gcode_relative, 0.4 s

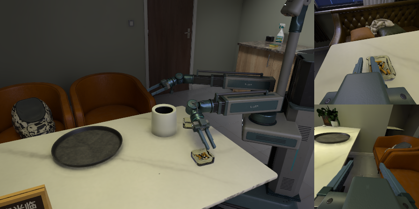R 785 58 100, 70 65 -30, 68 -74 0, 80. L 295 541 64, -54 71 -45, 79 61 0, 22. Camera 232 1427 666, 32 -85 -41, -94 -34 -1

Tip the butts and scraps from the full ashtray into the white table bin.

T1 G91 G1 X-0.2 Y0.1 Z-0.8
T2 G91 G1 X1.1 Y-0.6 Z-5.6 A-0.8 B-0.8 C0.0 S21.6
